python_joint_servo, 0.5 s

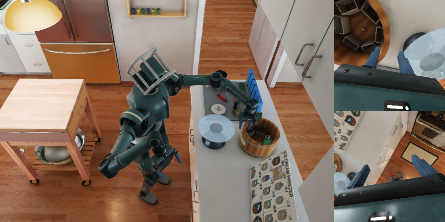R joints 102 79 -58 115 -84 108 -124, 390 -380 372, 42 0 -91, -32 -94 -15, 110. L joints 100 26 -102 53 102 -90 -34, 611 232 190, -1 1 -100, -87 -50 0, 46. Torso joints 487. Base. Camera 708 -966 1507, -34 59 -73, 87 50 0
right.servo_j([1.772, 1.383, -1.018, 2.003, -1.474, 1.881, -2.160])
right.gripper.move(0.110)
left.servo_j([1.749, 0.446, -1.777, 0.918, 1.774, -1.579, -0.592])
left.gripper.move(0.046)
torso.move(0.487)
base.move(0.000, 0.000, 0.000)

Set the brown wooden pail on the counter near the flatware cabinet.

left.servo_j([1.721, 0.439, -1.774, 0.878, 1.760, -1.561, -0.659])
